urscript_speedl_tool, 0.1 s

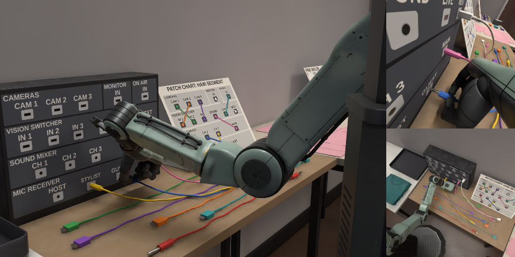R -166 392 1059, -29 93 22, 61 0 79, 1, tips 24 40 129, 25 66 131, 8 55 75, -14 52 67. Base. Camera 1205, 0 22 98, 100 0 0

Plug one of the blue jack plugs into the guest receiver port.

speedl(in_tool([0.018, -0.004, 0.009, 0.00, 0.00, 0.00]), a=5)
rq_move(255)
set_thumb([-0.001, 0.009, -0.006])
set_index([0.005, -0.010, -0.010])
set_middle([0.000, 0.000, 0.000])
set_ring([0.000, 0.000, 0.000])
set_base([0.000, 0.000, 0.00])
